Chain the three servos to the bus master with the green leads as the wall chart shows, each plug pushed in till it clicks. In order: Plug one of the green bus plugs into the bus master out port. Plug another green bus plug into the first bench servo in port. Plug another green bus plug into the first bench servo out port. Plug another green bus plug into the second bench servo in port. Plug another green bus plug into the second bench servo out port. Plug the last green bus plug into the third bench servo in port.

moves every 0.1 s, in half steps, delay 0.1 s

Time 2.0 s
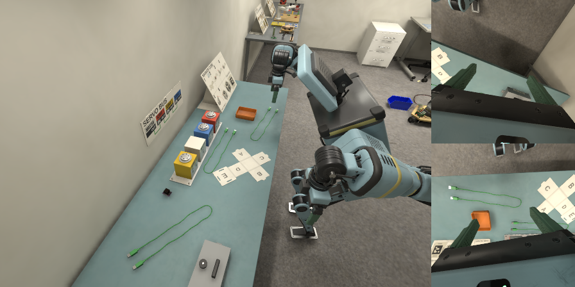C543 R581660519501600501487501401110e612628586 L576661349500600500486500401110e651621339

hold
B501500496
B504498485
B508496471
B512494458
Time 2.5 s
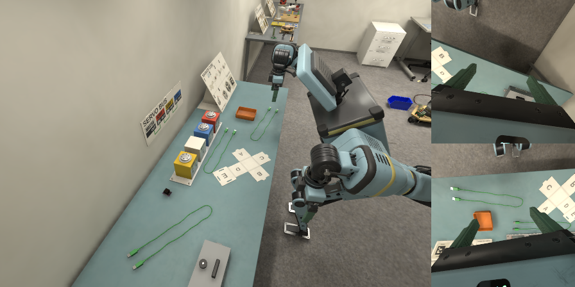C543 R582660522501600501484501401110e614628588 L572661353500600500483500401110e648621340

B514493446
B516492437
B518491432
B519490430
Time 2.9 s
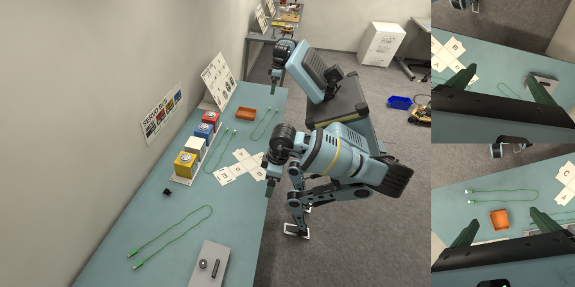C543 R587660543501600500467501406110e628628600 L547661377500600500466500406110e622621350

B519490430
B518491432
B516492439
B514493448
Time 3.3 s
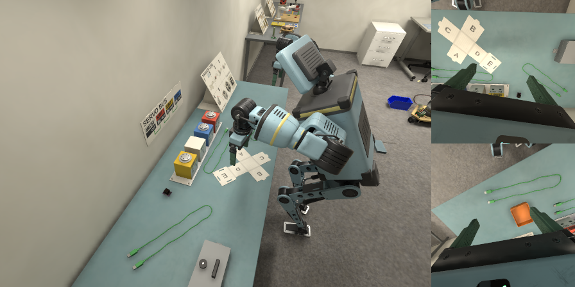C543 R597660566501600500448501415110e650628613 L523661413500600500447500415110e591621370

B511495460
B507497473
B503498487
hold
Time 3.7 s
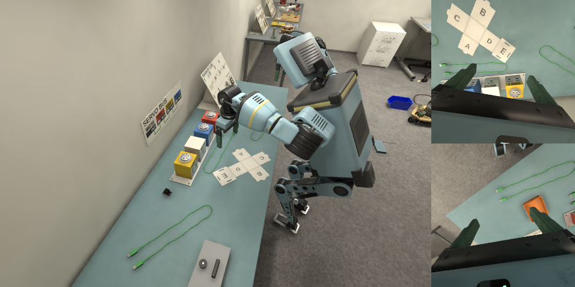C543 R604660577501600500439500421110e664628619 L514661433500600500438500422110e574621385

hold
hold
hold
hold
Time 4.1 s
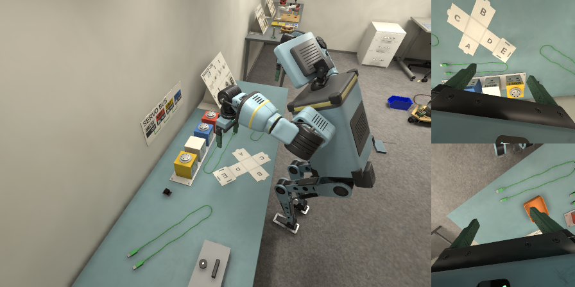C543 R604660576501600500439501421110e665628619 L514661432500600500438500422110e574621386

hold
hold
R500496500e493506502 L500496500
R500486500e482516508 L500486500e493502494
R500474500e477512509 L500472498e488498489
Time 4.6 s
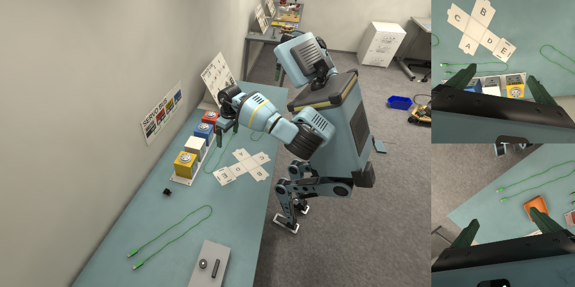C543 R604659577501600500439501421110e664628619 L514660433500600500438500422110e574620386

R500462500e478500505 L500462500e490484491
R502452500e477492500 L500454500e491474496
R502448499502500500500e478486497 L502448500500500500500e493472496
R500452500e486476497 L500452500e495470497
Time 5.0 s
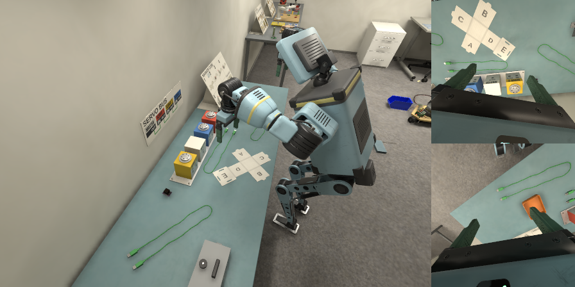C543 R605651576501600500439501421110e659629620 L515652432500600500438500422110e571617384

R500460500e497468497 L500460498e497470495
R500460500e503462497 L500460500502500500500e497468495
R500456498e503458495 L500454500e497464497
R500456498e505456495 L500454500e497462497
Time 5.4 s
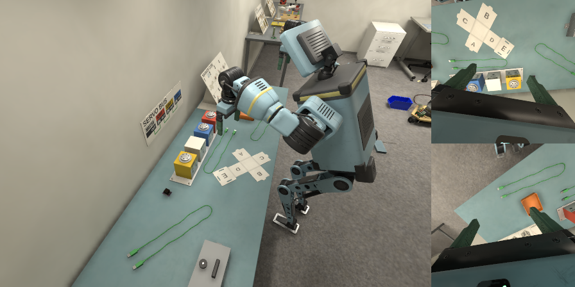C543 R605641576500600501439501421110e658622619 L515642432499600501438500422110e570610384

R500458500e507456496 L500460500e497462497
R500456500e508456494 L500458500e499460498
R500458500e506460493 L500458500e499462498
R502460500e506462493 L502460499500500502500e499464496
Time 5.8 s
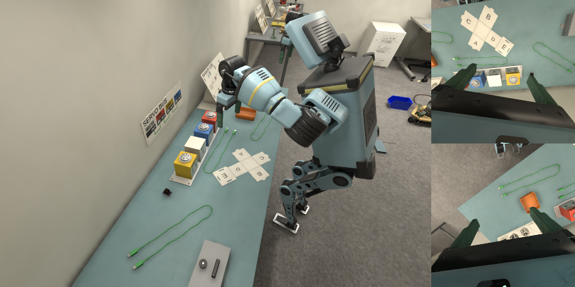C543 R605631576500600501439501421110e659612618 L515632432499600501438501422110e570601383

R500460500e508462494 L500460500e499462496
R500460500e508460492 L500462500500500500500e497460497
R500468502e510462492 L498468501e497460497
R498480501e512468493 L498478501e497462497
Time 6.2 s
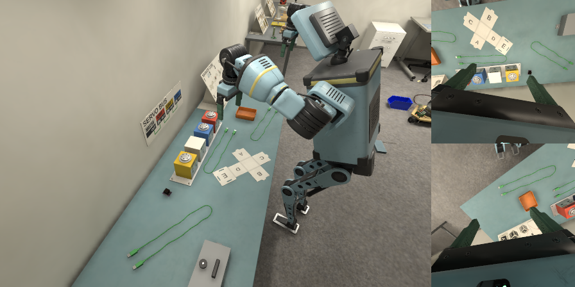C543 R605621576500600501439501421110e660603616 L515622432499600501438500422110e569593382

R497492503498500500500e507484496 L498490501499500498500e494478499
R497502503 L498502501e493496502
Le496506501
hold
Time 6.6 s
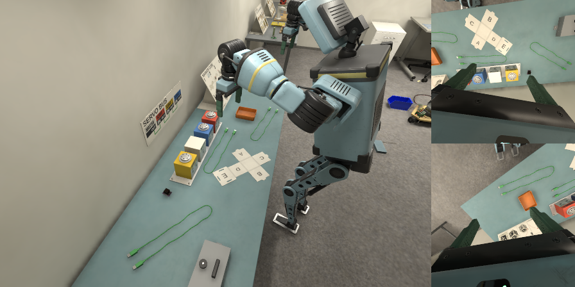C543 R604620577501600500439500421110e662599615 L514620433500600500438500422110e568588382

hold
hold
hold
L500502500
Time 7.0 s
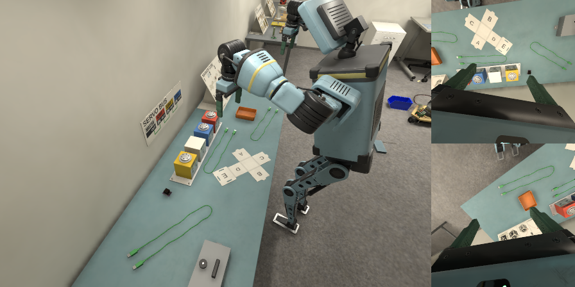C543 R604619577501600500439500421110e662599615 L514620433500600500438500422110e568588382

L499510496502502499500
L500518494507502496500
L500526494510504494500e497528487
L498536493510506494500e497532487
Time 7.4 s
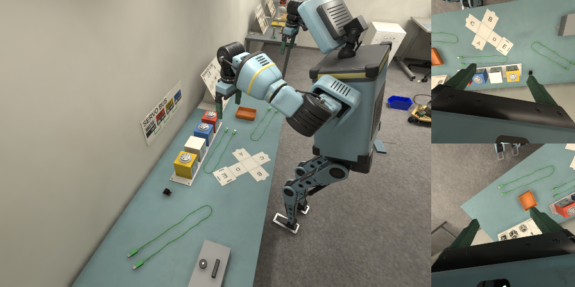C543 R604619577501600500439500421110e662599615 L514622432502600503437503422110e567591381

L499544498512508493500e493544486
L499552506517510492500e489554487
L499556514519514490500e486558490
L502562525519518490500e481564495
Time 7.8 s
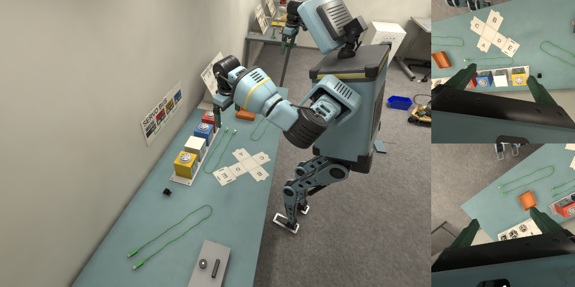C543 R604619577501600500439500421110e662599615 L514632432508599513433514427110e566601378

L503564538519522490500e472568505
R500500500 L503564552519526490500e470570511
L504568567518528492500e461570523
L496570581519530497500e456574534
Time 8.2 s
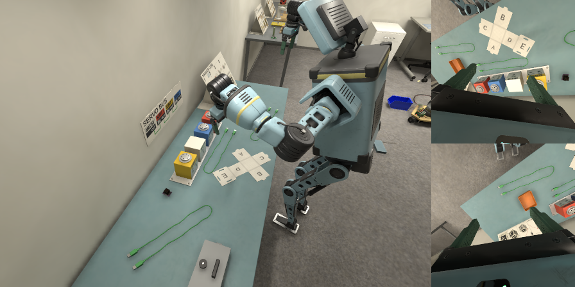C543 R604619577501600500439500421110e662599615 L514646440518595525424530443110e560616378

L485580591516530502500e450570549
L482578605515532508500e450560560
L486574614512534509500e449552570
L492566620511536513500e452542575
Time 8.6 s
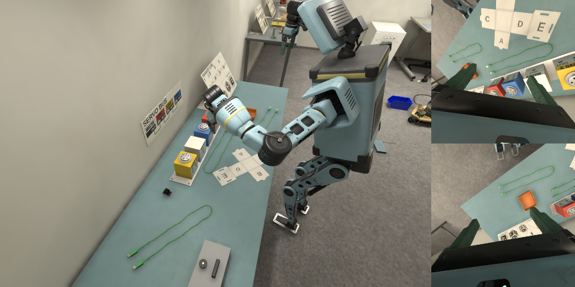C543 R604619577501600500439501421110e662599615 L512665464525591532411535470110e547634393

L500556622509538515500e455530579
L507546619506538516500e461522581
L510538614505536520500e465514580
L512530606505534522500e471506575
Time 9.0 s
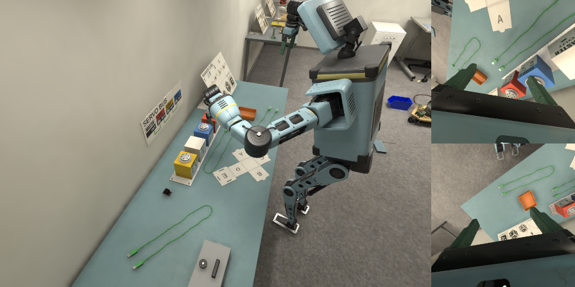C543 R604619577501600500439501421110e662599615 L512677491524593530403525500110e538639411

L515522595503534521500e476498572
L516516584501532519500e481492567
L514512574501528519500e485490560
L512510561500522516500e490490549
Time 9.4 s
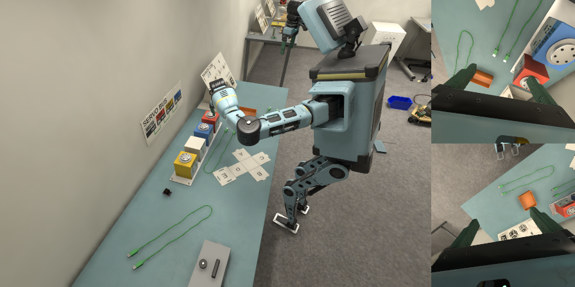C543 R604619577501600500439501421110e662599615 L515681511517595526404510525110e533638427

L509506548500518515500e492490539
L508504535499514510500e495492530
L505502520500510506500e498496518
L502498509e499496506
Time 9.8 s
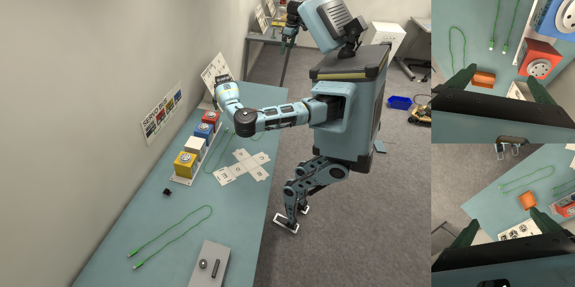C543 R604619577501600500439501421110e662599615 L517683520511597524407501537110e532637433

hold
L500502500
hold
hold
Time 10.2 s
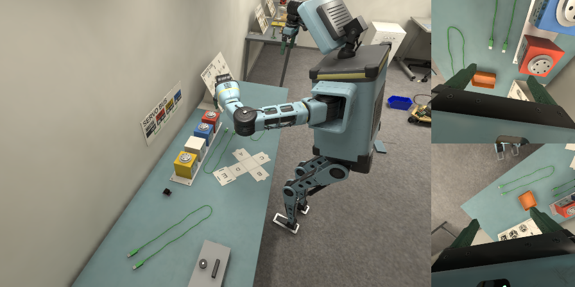C543 R604619577501600500439500421110e662599615 L518683521510597524408500539110e532636434

L500506500500500500460
L500516498500500500460
L503538497500500500460
L505560497500500500460
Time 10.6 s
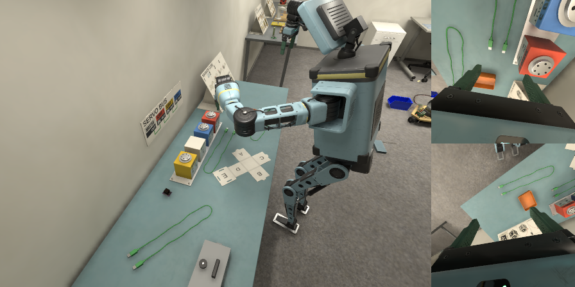C543 R604619577501600500439500421110e662599615 L518685521510597524408500539083e532637434

L507584498500500500460
L507596498
L505590497
L503572497
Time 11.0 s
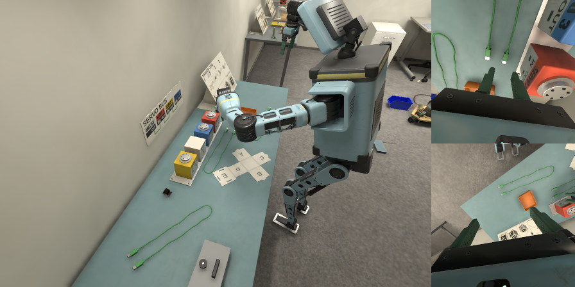C543 R604619577501600500439500421110e662599615 L519706521510597524408500539036e534647433

L502544499
L500522500
hold
hold
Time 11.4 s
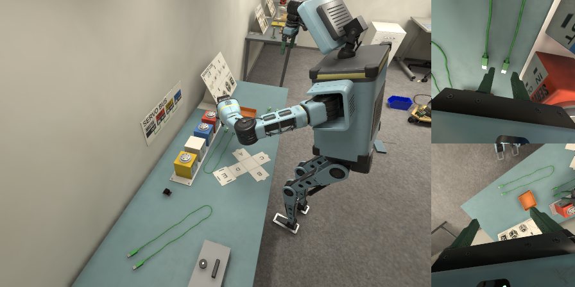C543 R604619577501600500439500421110e662599615 L519713520510597524408500539036e535649434

hold
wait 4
L500500502501500504487e498492500
L499502504502500509500
L496506507505502514500
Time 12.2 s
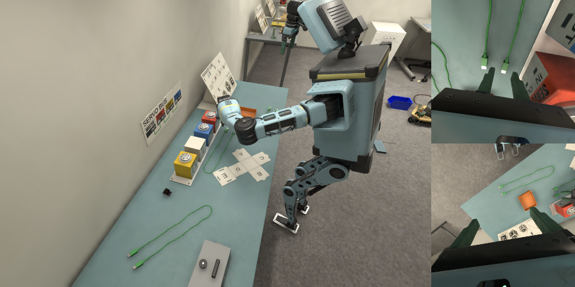C543 R604619577501600500439500421110e662599615 L519713521509597524408499539034e535649434

L494516507508502518500
L495532505506500516500
L498546501
L500542502
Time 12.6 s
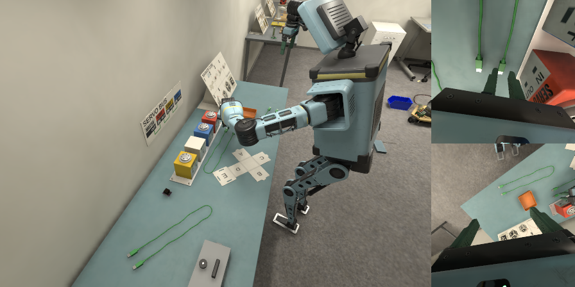C543 R604619577501600500439500421110e662599615 L518718522498596528409486539023e536651432

L500526500500500500477
L500512500
hold
hold
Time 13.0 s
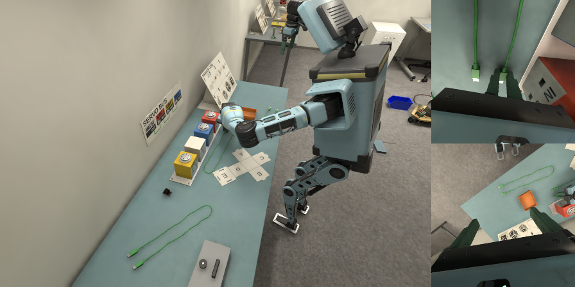C543 R604619577501600500439500421110e662599615 L518723522498596529409486539014e536653433

L500500500
L500492500
L500478500
L502444499499500496500
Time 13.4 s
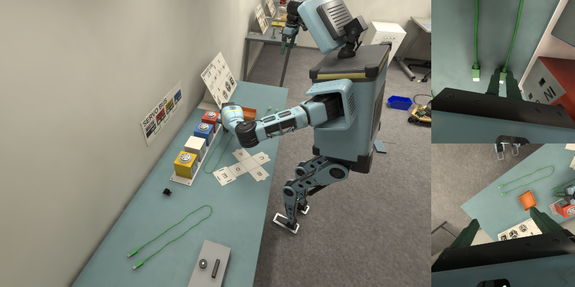C543 R604619577501600500439500421110e662599615 L518722522498596528409486539014e536653433

L506416493496498491500
L507408479494486484500e490456483
L502420459492470482500e493458469
L489448437495452486500
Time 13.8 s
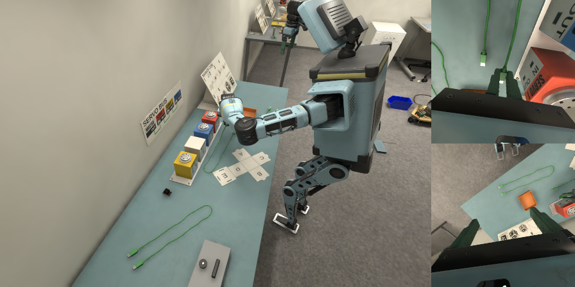C543 R604619577501600500439500421110e662599615 L519706520502596526407493535014e534646430

L475476417498436493500
L468490405500426498500
L465498402500422500500
L465500402500420500500
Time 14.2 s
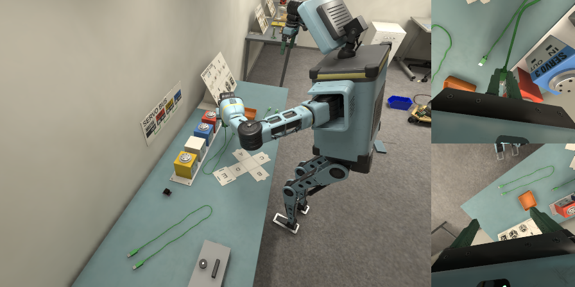C543 R604619577501600500439500421110e662599615 L515699503497597525401499490014e537641415

L465500402500420500500
L465500400500422500500
L467500401500422502500
L466506407500426502500
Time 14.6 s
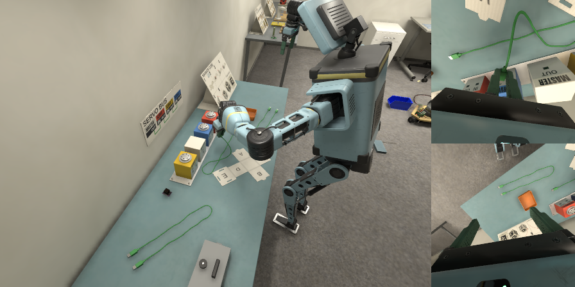C543 R604619577501600500439500421110e662599615 L507699481483597519424500435014e544636399

L467518417500434500500
L469540443500454500500
L473558468498472501500
L482552489e493510511
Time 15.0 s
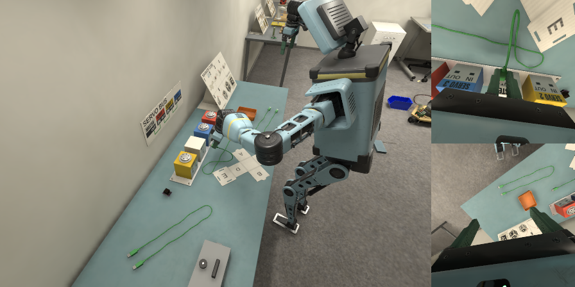C543 R605619577501600500439500421110e662599615 L500703464476597509463500407014e548634392

L490532499500496500500
L496514501
hold
hold
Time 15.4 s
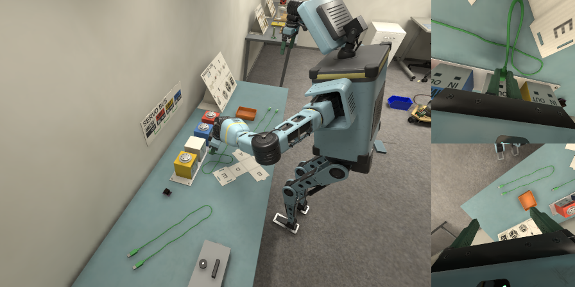C543 R604619577501600500439500421110e662599615 L497711462476597507469499405014e547636394

hold
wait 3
L492500500502502500500
L485502500
L483502502
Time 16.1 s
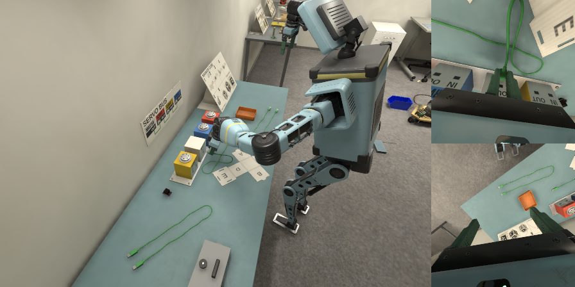C543 R604619577501600500439500421110e662599615 L496711462476597508468500405014e547636394

L481502501502502500500
L483502502
L487500503
L488500505
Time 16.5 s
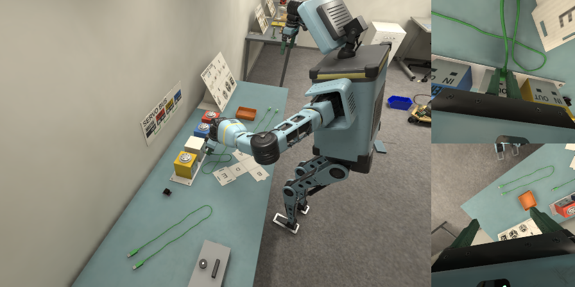C543 R604619577501600500439500421110e662599615 L492712462476597509467501405014e546637395

L488500505
L486498507
L483498508
L479498509
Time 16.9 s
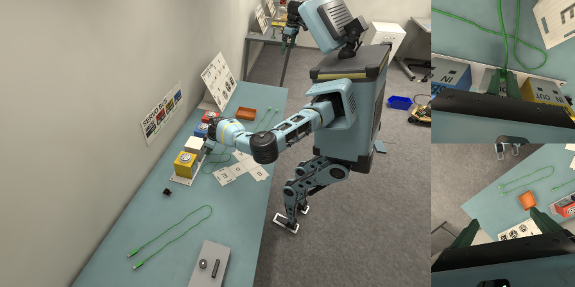C543 R605619576500600500439500421110e662599615 L491712463477597508468500405014e545638397

L475500510
L472500512
L470500511
hold
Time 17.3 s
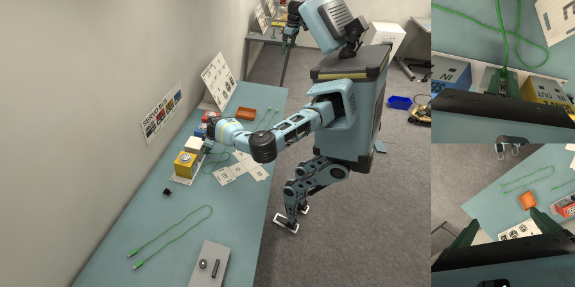C543 R605619576500600500439500421110e662599615 L489712463477597508468500405014e544638398

hold
L493500502
L500500502
L502500500
